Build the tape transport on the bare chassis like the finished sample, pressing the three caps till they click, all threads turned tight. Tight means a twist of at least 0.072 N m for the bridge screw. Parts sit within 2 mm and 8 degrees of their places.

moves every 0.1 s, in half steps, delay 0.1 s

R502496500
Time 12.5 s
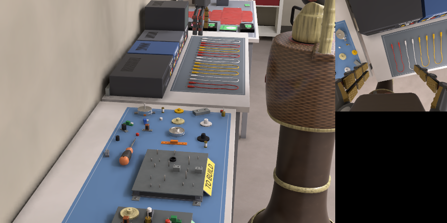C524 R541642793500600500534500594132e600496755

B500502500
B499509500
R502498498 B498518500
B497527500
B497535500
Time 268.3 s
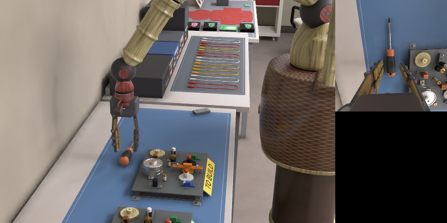C524 R464701621500600500599500485052e530550631

R502526500
R504516500
R504506502
hold
hold
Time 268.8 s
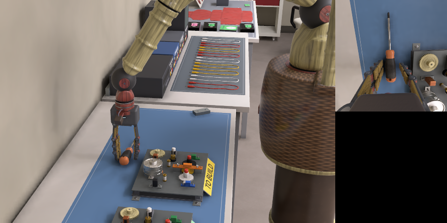C524 R464708621500600500599500485052e529555630

R502496500500500500468
hold
hold
hold
hold
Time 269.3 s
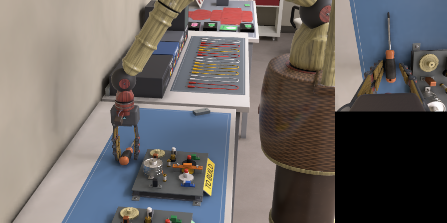C524 R464708621500600500599500485051e529555630

hold
hold
hold
hold
hold
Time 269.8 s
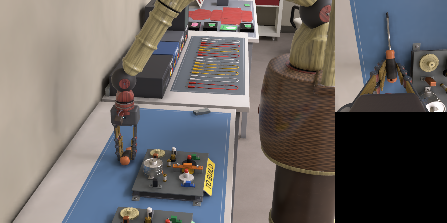C524 R464708621500600500599500485032e529555630

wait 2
R502476502
R502454502
R502424500
R506404498
R504382494496500500500
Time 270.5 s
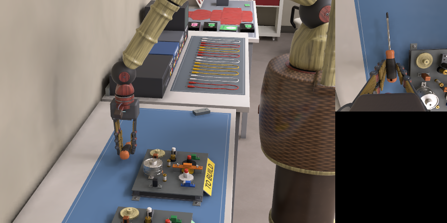C524 R464700621500600500599500485032e531549631

R508372492492500500500
R511370486486500501500
R517372479480500501500
R526378463468500502500
R536388450456500504500
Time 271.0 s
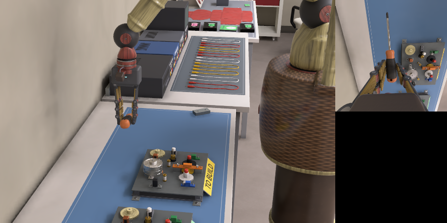C524 R466669618498600491599501485032e543526634

R547418434442500507500
R552450426433498509500
R552480422430500509500
R548494420430500509500
R550502418429500511500
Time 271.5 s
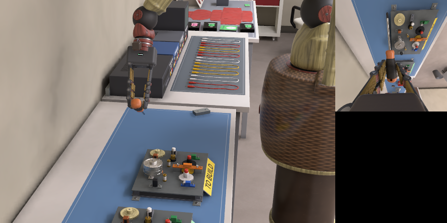C524 R478651601492583444599500485032e554516642

R552504418429500511500
R554502419429502511500
R554504419429502511500
R554510415433502511500
R556518415441502509500
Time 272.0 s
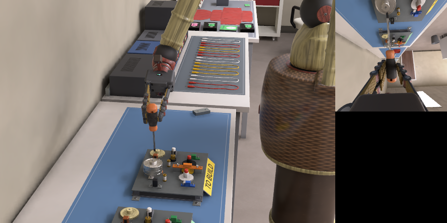C524 R490652579486534407599499485032e549536643

R554536421464500506500
R547554432484500503500
R530562459
R517564485
R506550500
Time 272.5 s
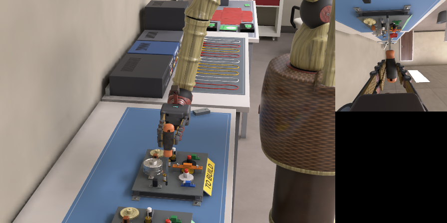C524 R501663560485506401599500485032e542559633

R504532502
R502514502
hold
hold
R504496500
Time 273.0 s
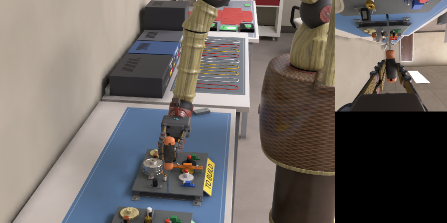C524 R501672560485506401599500485032e540567632

R504496500502500500500
R502496502508500498500
R502494504514500499500
R504492508526500497500e528450501
R506492510536500496500
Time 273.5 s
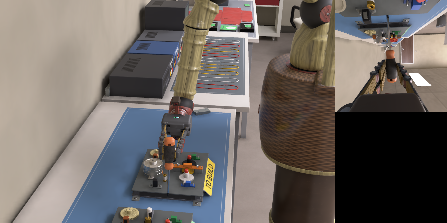C524 R501672560485512402599500485032e541563632

R506490510542500494500
R504490508544500494500
R502490504546500492500
R500490502546500492500
R502492498546498492500
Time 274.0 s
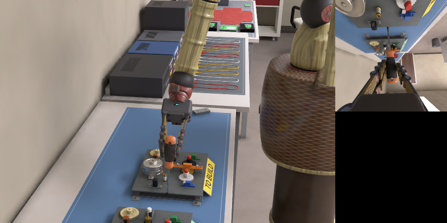C524 R502671562486547413599500484031e551541630

R504492498546498492500
R504492498546500492500
R502492498546500494500
R502492498546500494500
R502492498546500492500
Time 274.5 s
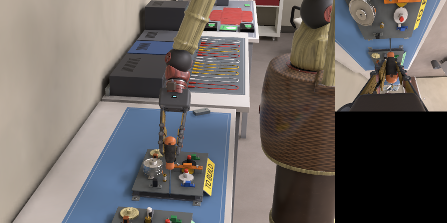C524 R502670561491579439599499485031e557524620

R502494498544500492500
R502496496540500494500
R504498498538500496500
R506498498538500494500
R506496500536500494500
